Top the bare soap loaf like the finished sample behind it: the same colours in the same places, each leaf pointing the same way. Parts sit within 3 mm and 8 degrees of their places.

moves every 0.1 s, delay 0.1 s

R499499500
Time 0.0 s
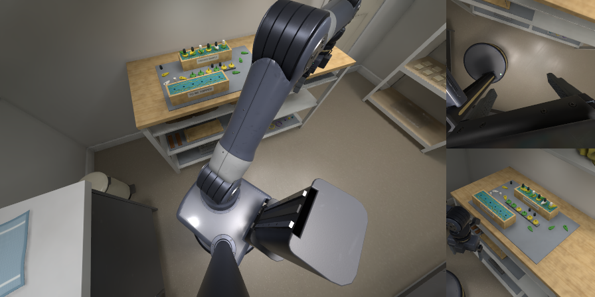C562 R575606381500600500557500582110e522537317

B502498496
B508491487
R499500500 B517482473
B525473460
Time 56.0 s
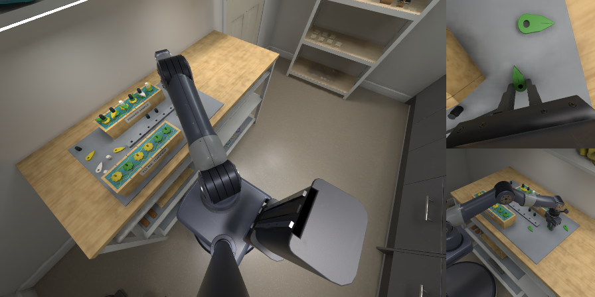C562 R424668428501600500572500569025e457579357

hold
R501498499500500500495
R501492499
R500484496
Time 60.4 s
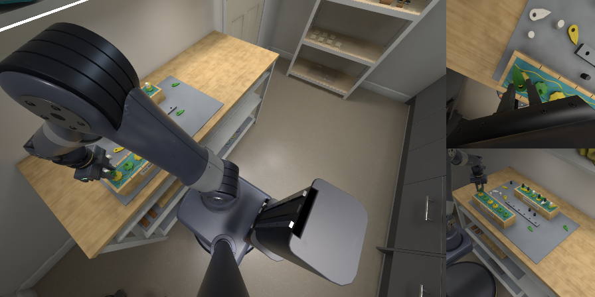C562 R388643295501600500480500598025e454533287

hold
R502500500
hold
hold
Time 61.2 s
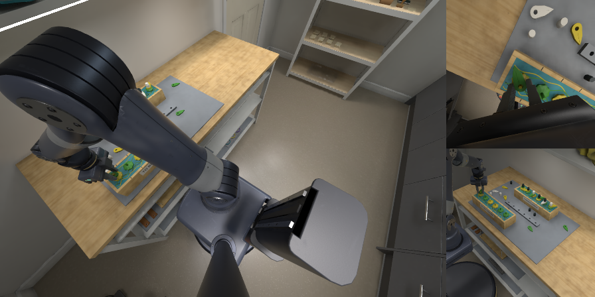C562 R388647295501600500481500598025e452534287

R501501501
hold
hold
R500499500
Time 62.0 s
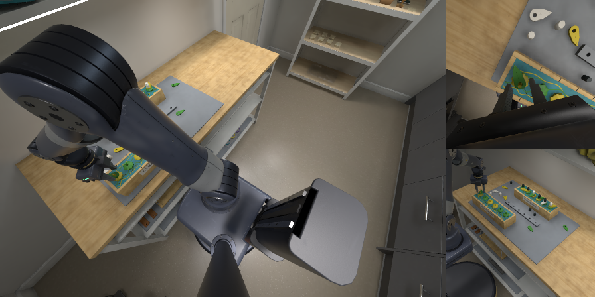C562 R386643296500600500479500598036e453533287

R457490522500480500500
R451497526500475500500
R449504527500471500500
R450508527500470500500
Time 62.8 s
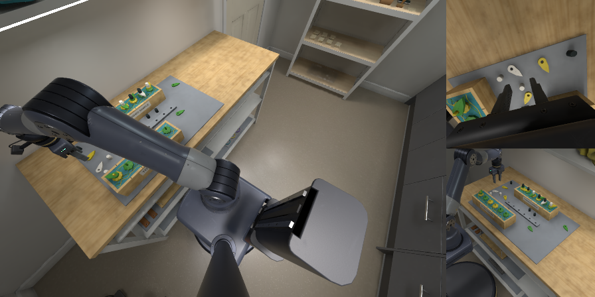C562 R346646316501600500416501555040e425557297

R467530518500479501500
R478530512500485501500
R489524506500492501500
R496518503
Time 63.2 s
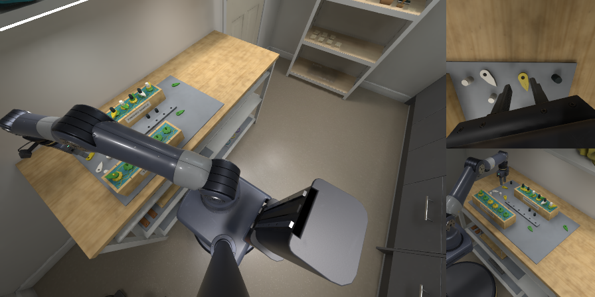C562 R333658323501600500404501529040e413578302

R499508501
hold
hold
hold
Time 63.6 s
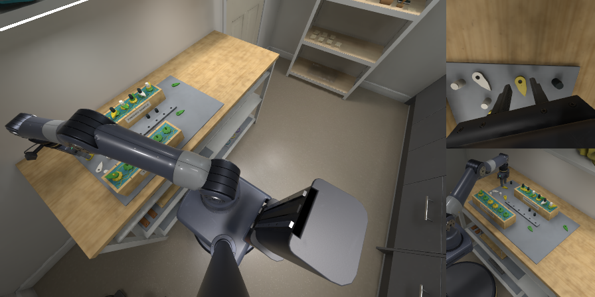C562 R332662323501600500404501528040e411582303

hold
hold
R502499500
hold
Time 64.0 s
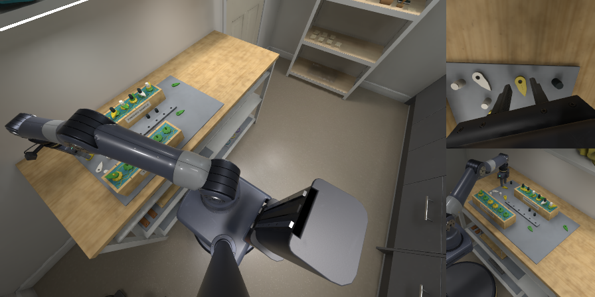C562 R332662323500600500404500528040e411582303

hold
hold
R502508500
R502516500
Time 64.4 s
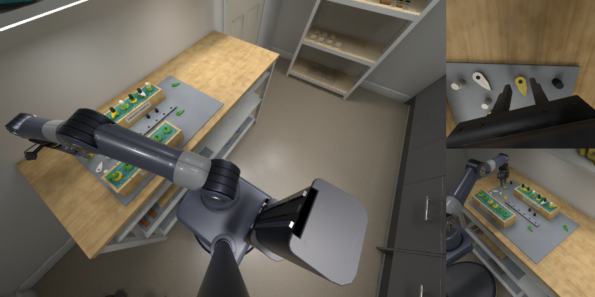C562 R332663323500600500404500529040e411582303

R502515500
R502508500500501500481
hold
hold
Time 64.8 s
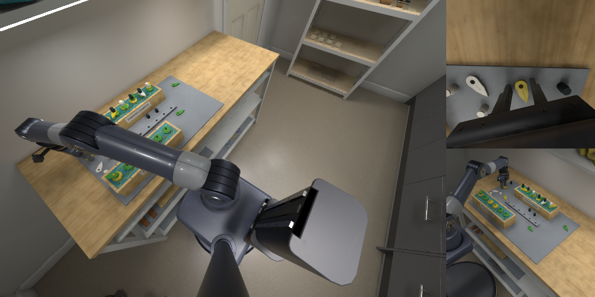C562 R332668323501600500404501529033e410584303

hold
hold
hold
R501498500500500501495
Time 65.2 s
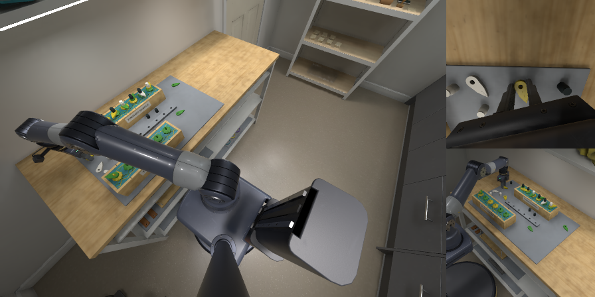C562 R332668323501600500404501529025e410584303

R501491500
R503483500500502500500
R513477497500513500500
R524474494500526500500
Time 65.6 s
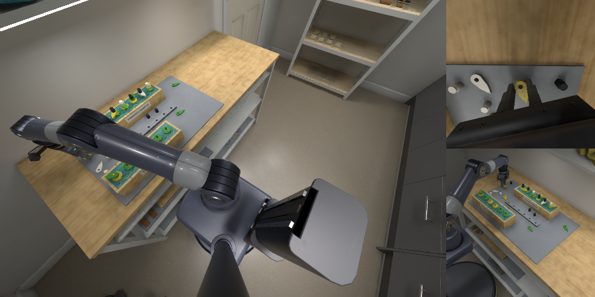C562 R333663323500600500405500533025e411581303

R530475493500533500500
R530480493500534499500
R528484493500534499500
R526486493500534500500
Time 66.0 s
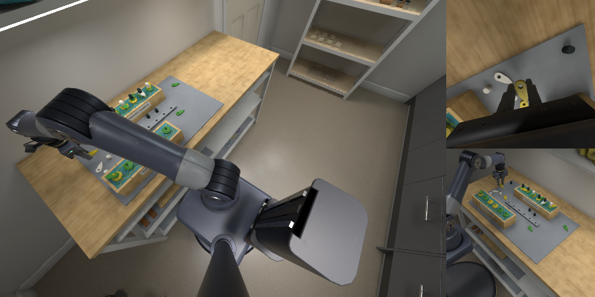C562 R346653319500600500436500577025e421561300

R526487493500535500500
R525487494500535500500
R525488494500534500500
R525488494500534500500
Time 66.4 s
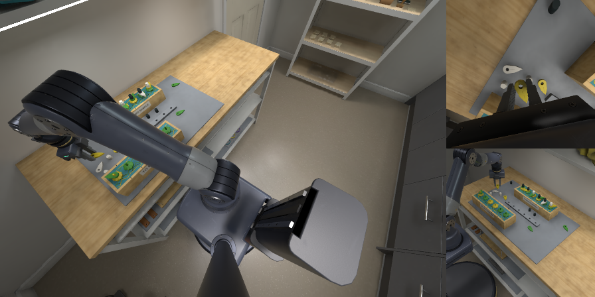C562 R355649317500600501477499597025e428554298

R525489494500534500500
R524489494500535500500
R525489494499535500500
R526490493499534500500
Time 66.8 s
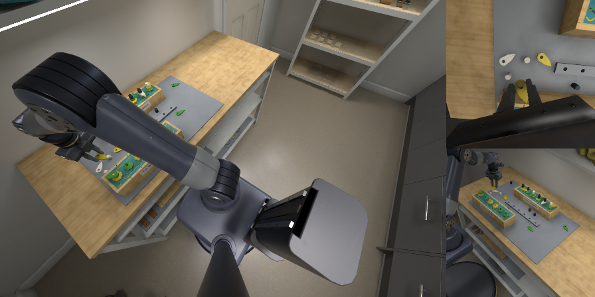C562 R366644314500600501528499596025e436545296

R527490493500535500500
R526490493500534499500
R528490493500534500500
R530491493500535500500
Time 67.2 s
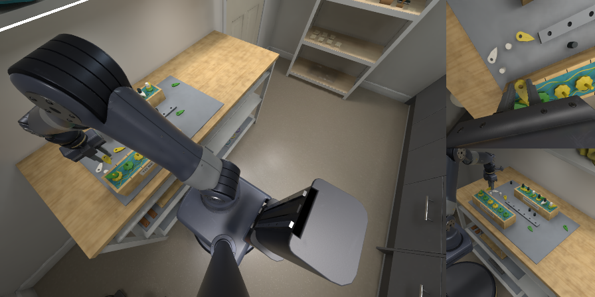C562 R377641311500600500572500570025e445538294

R533491492500535500500
R535493491500532500500
R532498492500524500500
R526504493499515499500
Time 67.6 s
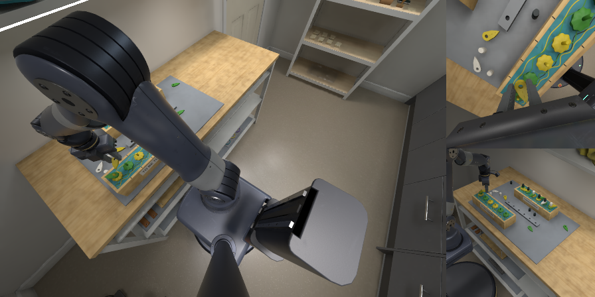C562 R391638307500600501596500528025e457532291

R514504497499507499500
R505501499
R501500500
hold
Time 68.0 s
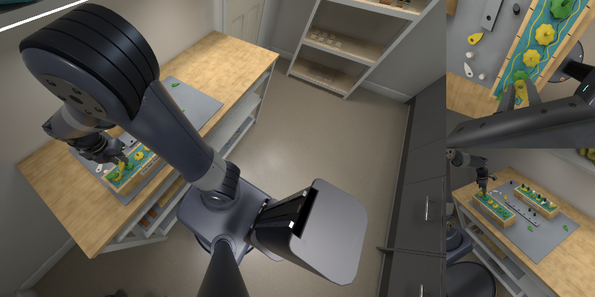C562 R396639306501600500598499518025e461530290

hold
hold
hold
hold
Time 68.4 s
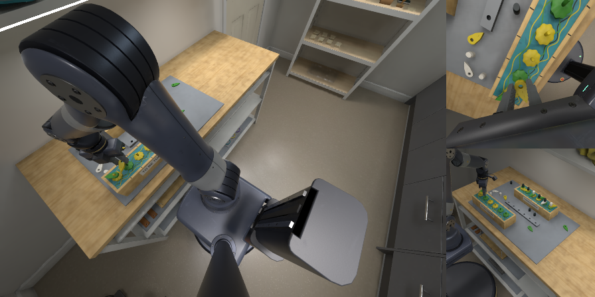C562 R396639306501600500598499518025e461530290

hold
hold
hold
hold
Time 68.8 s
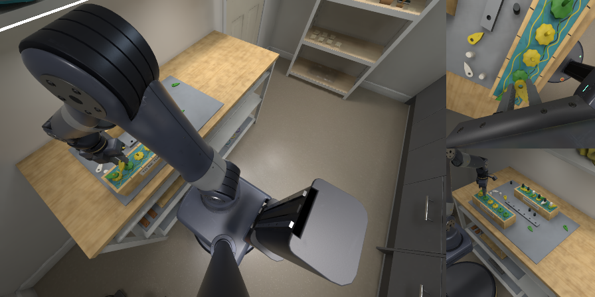C562 R396639306501600500598499518025e461530290

R500505501500502500500
R500509501500503500500
R501511501
R501509501500501501500
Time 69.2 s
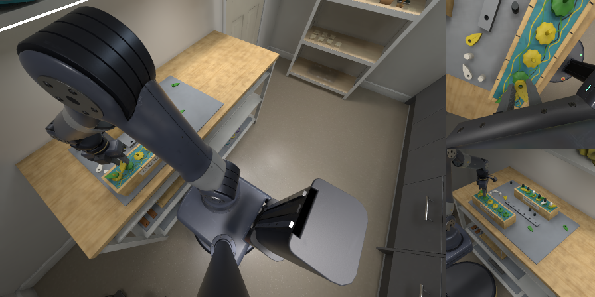C562 R395642306501600500599499516025e459531290

R501505501
hold
R501500500
hold
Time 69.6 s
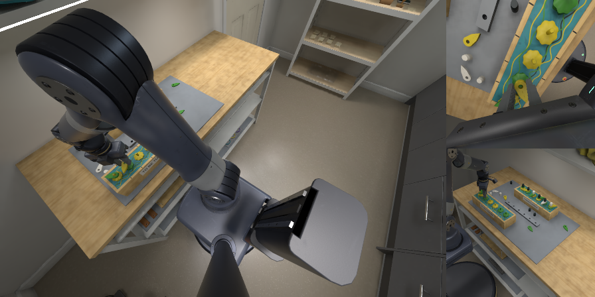C562 R395644306500600500599500515025e458531290

R501501500
R501505500
R501508500
R500507500
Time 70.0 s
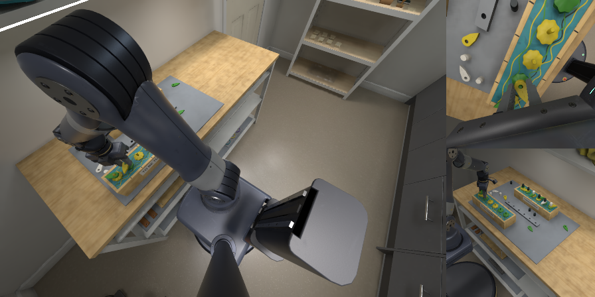C562 R396645306500600500599500515025e457531291

R501504500500500500511
hold
R501500501
hold
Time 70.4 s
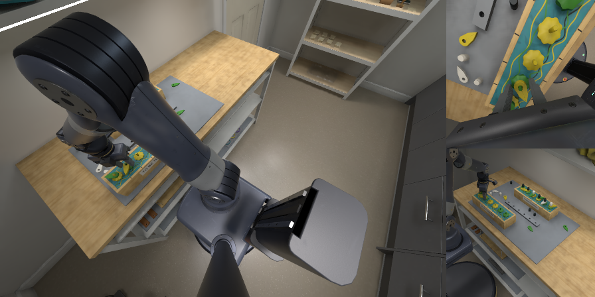C562 R396647306500600500599500515036e456532291

R501498500
R501492500
R501485504
R504479521502499501500
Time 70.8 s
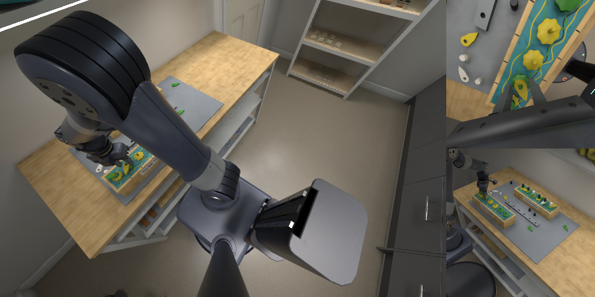C562 R396645307500600500599500515036e457532291

R507478541503498501535
R509483556503497502500
R510490563504497502500
R510495567505496502500
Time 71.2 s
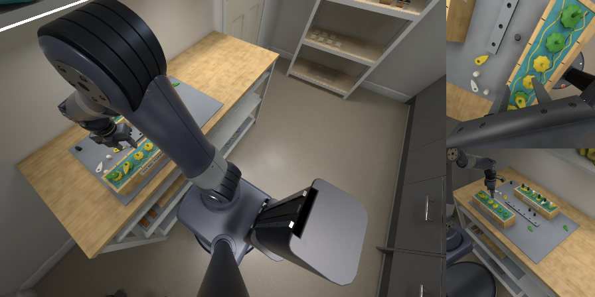C562 R399637329498600504598502519056e462530296

R511498567506496502500
R511500567507496503500
R511501567507496503500
R510503568507495502500
